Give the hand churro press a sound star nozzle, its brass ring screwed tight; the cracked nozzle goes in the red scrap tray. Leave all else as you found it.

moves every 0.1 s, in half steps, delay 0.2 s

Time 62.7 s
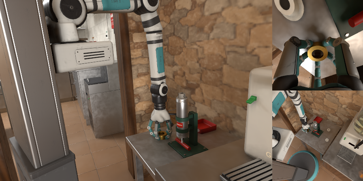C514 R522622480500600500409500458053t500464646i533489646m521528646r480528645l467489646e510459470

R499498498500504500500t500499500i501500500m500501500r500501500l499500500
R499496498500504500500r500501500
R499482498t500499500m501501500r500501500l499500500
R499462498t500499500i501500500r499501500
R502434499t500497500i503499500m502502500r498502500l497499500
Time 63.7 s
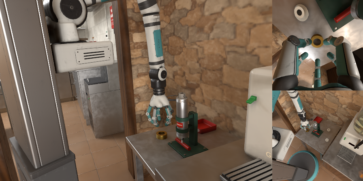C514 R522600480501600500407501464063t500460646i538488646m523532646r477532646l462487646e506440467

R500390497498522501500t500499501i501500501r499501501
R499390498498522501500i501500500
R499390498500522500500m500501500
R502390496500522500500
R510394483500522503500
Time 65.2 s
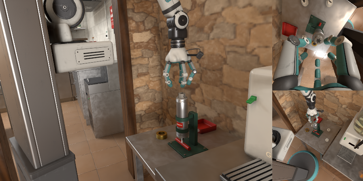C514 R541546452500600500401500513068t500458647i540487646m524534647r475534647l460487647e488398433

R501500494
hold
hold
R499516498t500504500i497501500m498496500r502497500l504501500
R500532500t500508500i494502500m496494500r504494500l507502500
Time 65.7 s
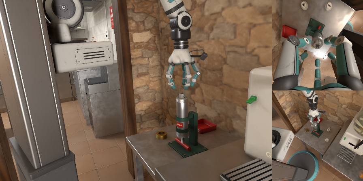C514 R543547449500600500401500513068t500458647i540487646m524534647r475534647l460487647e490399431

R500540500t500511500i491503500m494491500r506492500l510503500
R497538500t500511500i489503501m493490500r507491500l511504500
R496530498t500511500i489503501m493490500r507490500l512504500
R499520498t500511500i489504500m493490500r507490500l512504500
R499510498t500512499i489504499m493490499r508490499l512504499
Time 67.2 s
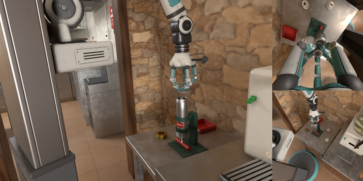C514 R545549452500600500401500513025t500480646i520494646m513517647r488516646l481494646e493402434

R564500580501504502500
R563504581502504499500
R561510579502504499500
R560518577502506499500
R558532574
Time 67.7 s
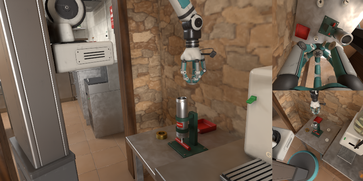C514 R562548474500600500401500516025t500480646i520493646m513517647r488516646l481494646e499410443

R554546569502504499500
R547562560502506499500
R538576547
R525588531500504497500
R514596517500506497500
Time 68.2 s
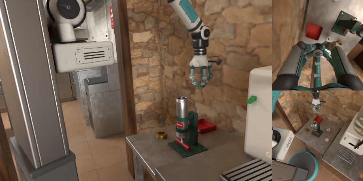C514 R577561494499600500402499521025t500480646i520493646m513517647r488516646l481494646e509430454

R505594504502506499500
R499588498
R498574497502502499500
R499560498
R500544497
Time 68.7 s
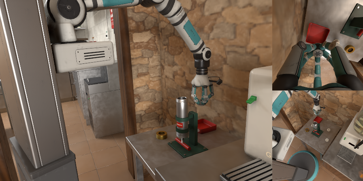C514 R580587497499600500403499525025t500480646i520493646m513517647r488516646l481494646e516453459

R498532497
R499516498
hold
hold
R498498497
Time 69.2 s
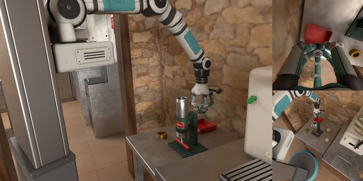C514 R581596498500600501403500525025t500480646i520493646m513517647r488516646l481494646e517462460

R498500497
R502514496
R505532494
R507550493
R507560493
R504558495
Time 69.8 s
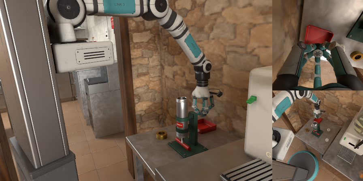C514 R581601497500600500403500525025t500480646i520493646m513517647r488516646l481494646e518466460

R500550497
R499540498499500498500
R499530498
R498520501
R499512498
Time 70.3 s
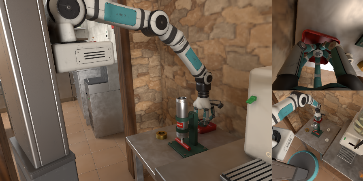C514 R582616496500600500403500525025t500480646i520493646m513517647r488516646l481494646e517483459

R499504498m489488492r507488493l513504494
hold
hold
R499500498500502500500t500508496i492503496m492491494r506491495l510504495
R499500498500504500500t500503499i497501499m498497499r502497499l504501499
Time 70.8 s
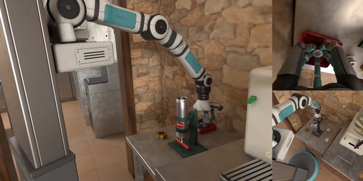C514 R582618496500600500403500525025t500480646i520494646m512517647r487516646l481494647e517487459

R499498498500504500500t500499500i501500500m501500500r500501500l499500500
R499498498500504500500
R498500497500504500500t500499500i501500500m500501500r499500500
R498496497500504500500m500501500r499500500l499500500
R499484498t500497500i503499500m501503500r498502500l497499500
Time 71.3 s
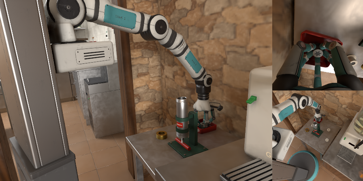C514 R583618496500600500404500528028t500478647i522493647m513518647r487518647l480493647e517487459

R499466498t500493499i506498499m504506499r496506499l492497499
R499440496500502500500t500490500i509497500m506508500r495508500l490497500
R501426487500504500500t500489500i511496500m507509500r494510500l489496500
R506432457500508500500t500489500i512496500m507509500r493510500l489496500
R508452425501510502500t500491500i510497500m506507500r494508500l491497500
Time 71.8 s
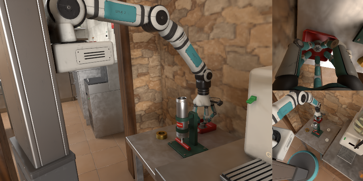C514 R583609496500600500405500531043t500470647i528491646m517524647r483523647l472491646e518478459

R510474404501510502500i506498500m504505500
R511490399500512500500
R513498397500512500500
R513500397498512501500
R511498399498512501500
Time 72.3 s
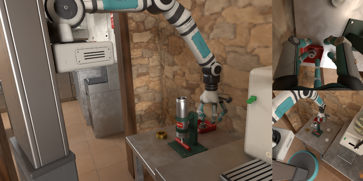C514 R585601473500600501409500540065t500459647i539488646m524533647r476532647l462487647e522462449

R510498400500512500500
R510498404499512498500
R510500414499512498500
R509506430500510500500
R504514443498510501500
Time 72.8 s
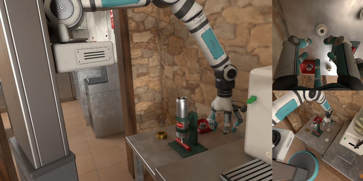C514 R589601446500600500414500551065t500459647i539487646m524533647r476533647l462487647e527458434

R502518464
R500520483499504498500
R498514494
hold
hold
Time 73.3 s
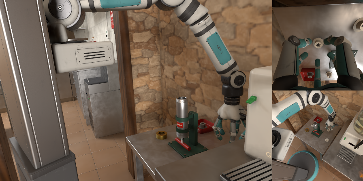C514 R591606435500600500417500556065t500459647i539487646m524533647r476533647l462487647e528462427

hold
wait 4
R495516503t500504500i497501500m498497500r502497500l503501500
R493538505t500507500i494502500m496494500r504494500l507502500
R492548503t500510500i491503500m494492500r506492500l510503500
R497546502t500511500i490503500m493491500r507491500l511504500
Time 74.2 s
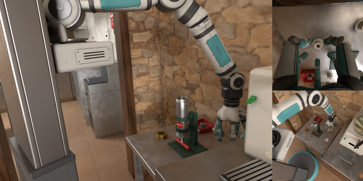C514 R590609435500600500417500556062t500461647i538488646m523532647r477532647l463488647e529464427

R497538502t500511500i489503500m493490500r507490500l511504500
R497526500t500511500i489503500m492490500r508490500l511504500
R497512500t500511500i489504500m492490500r507490500l511504500
Rt500506500i490503500m496495500r504495500l506502500
Rt500500499i495502500m499499499r500499499l501500499
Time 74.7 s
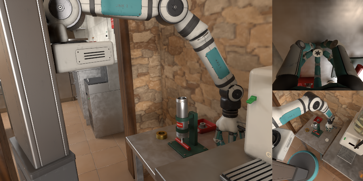C514 R590619436500600500417500556030t500477647i524492647m514519647r486519647l478493647e529475427

Rt500505497i497501498m496495497r504495497l506502497
R499496498t500509496i492503495m493490494r507490494l511504494
R499478498t500512495i488504493m490487492r510486492l516505492
R500452500t500512495i487504493m490486492l516505492
R498426501t500512494m490487492
R497408500
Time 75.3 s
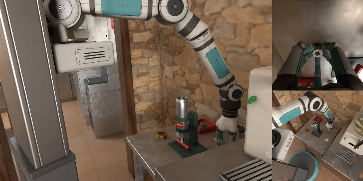C514 R590618436500600500417500556025t500480647i519494647m512517647r488517647l480494647e529473427

R497398500
R497394500501498502500
R498392501501494502500
R497392500501490502500
R496394501498488501500
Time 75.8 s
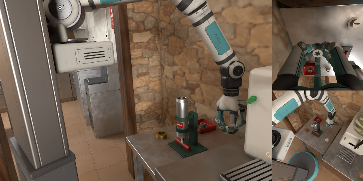C514 R590593436501600500417500556024t500480647i519494647m512516647r488517647l480494647e526450427

R490394503498486501500
R476398507500484500500
R461404511500486500500
R442416515501486502500
R424432520501486502500
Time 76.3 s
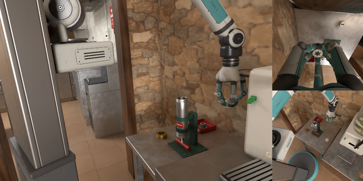C514 R587564437501600500411501545024t500480647i519494647m512516647r488517647l480494647e517427426

R410452525498486501500
R404470527498484501500
R402484528501486502500
R402494528501486502500
R410504525501484502500
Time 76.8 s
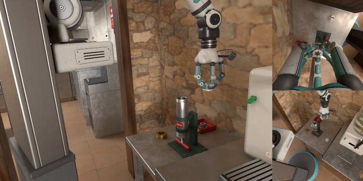C514 R566548442501600500405501532024t500480647i519494647m512516647r488517647l480494647e501407428

R424512520500486500500
R448526513500488500500
R472536505501490502500
R488534501501494502500
R497526500500496500500
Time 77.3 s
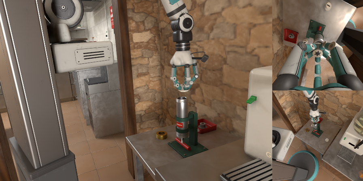C514 R544550449501600500402501519024t500480647i519494647m512516647r488517647l480494647e493401432

R499516498
R499510498
R499510498
R499508498i487505493m489488492r508486492
hold
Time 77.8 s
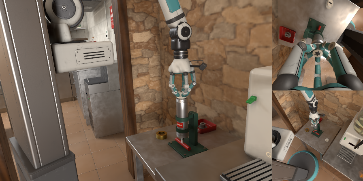C514 R543557449500600500401500516024t500480647i519494647m512516647r488517647l480494647e497405434

hold
R497500500
hold
Rt500509496i490503494m492491494r506489494l511504494
R497500500500498500500t500503498i497501498m497497498r502496498l504501498
R497500500500496500500t500499500i501500500m500501500r500501500l499500500
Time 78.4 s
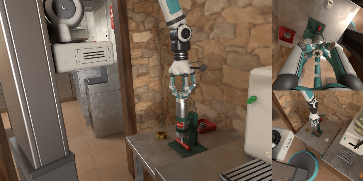C514 R543558449500600500401500516024t500480647i519494646m512516647r488516647l480494647e498405434

R499500498500496500500r500501500
R499500498500496500500i501500500m501501500r500501500l499500500
R499500498500496500500t500499500m501501500r499501500
R497496500t500497500i503499500m502503500r498503500l497499500
R497484500500498500500t500493499i506498499m504506499r496506499l494498499
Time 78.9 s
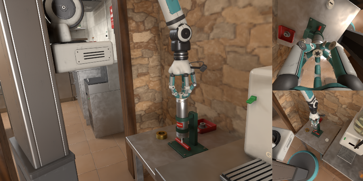C514 R543558449500600500401500513028t500478647i521493647m513518647r487518647l479493647e498406434

R498468501t500491499i509497500m505507499r495507499l491497499
R493448507500498500500t500490499i510497500m506508499r494508499l490497499
R482438520500496500500t500490500i511496501m506509500r494509500l490497500
R465456547500492500500t500490500i511496500m507509500r493509500l489497500
R451482572501488502500t500489500i512496500m507510500r493510500l489496500
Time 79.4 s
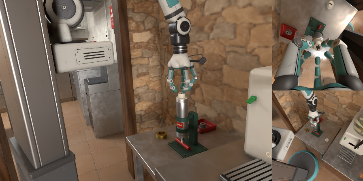C514 R542550451500600500401500510047t500467646i530490646m518525646r482525646l470490646e493401433

R446502583501484502500t500489500i512496500m507510500r493510500l489496500
R447516580500482500500t500489500i512496500m507510500r493510500l489496500
R450538570500480500500t500490500i511497500m507509500r493509500l489497500
R457560560501480502500t500493500i507498500
R470578544503480500500
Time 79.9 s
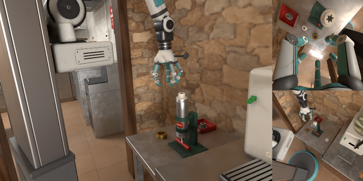C514 R528549471500600499400500496081t500451647i547484647m528539646r472539646l454485646e484398442

R480590527502480499500
R488596514502480499500
R495598506503480500500
R497600500501480502500
R499598496500480500500
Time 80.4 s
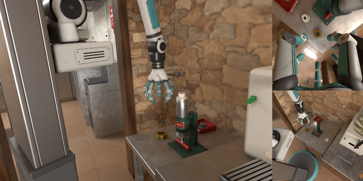C514 R522573481500600500403500477092t500446647i552483647m532544646r468544646l448483646e493413457

R499590496502482499500
R498582497502484499500
R499570498502488499500
R500556497502494499500
R500542497
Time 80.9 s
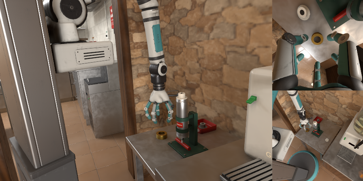C514 R521599481499600500408499460093t500446647i552483647m532544646r468544646l448483646e504435466

R499530498
R499514498
hold
hold
hold
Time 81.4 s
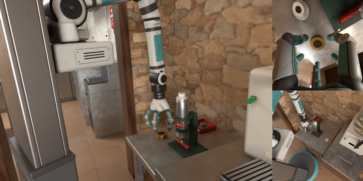C514 R522608481500600500409500459093t500446647i552483647m532544646r468544646l448483646e507445469

hold
hold
R502500496
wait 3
R502518499t500504500i497501500m498497500r502497500l503501500
R504538499t500507500i493502500m496494500r504494500l507502500
R505548497t500510500i490503500m494492500r506492500l510503500
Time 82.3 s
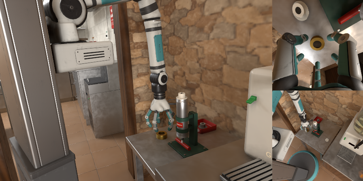C514 R522608480500600500409500459093t500446647i552483647m532544646r468544646l448483646e507445468

R503548498t500511500i489504500m493491500r507491500l511503500
R502538499t500511500i489504500m493491500r507491500l511503500
R502526499t500511500i488504500m493491500r507491500l511503500
R500512497t500510500i489503500m493491500r507491500l511504500
Rt500502499i496501499m498497499r502497499l503501499
